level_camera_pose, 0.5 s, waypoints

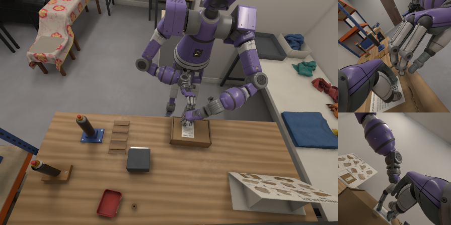R 233 796 534, 6 54 -84, 14 -84 -53, 16, tips 15 31 124, 21 62 126, 4 62 125, -12 62 121. L 223 845 473, 0 100 -1, 100 0 3, 30, tips 14 -25 125, 21 -69 125, 4 -70 125, -13 -70 122. Base. Camera 937, 10 84 53, 99 -12 0
R558699383506554416514416447016t500500500i500500500m500500500r500500500 L556711368500600499600500503030t500500500i500500500m500500500r500500500 B500500500

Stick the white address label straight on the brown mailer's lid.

R556696388506554416514416447028t500492500i500508500m500509501r500509500 L556705369500600500600500503044t503510500i500492500m500490501r500492500
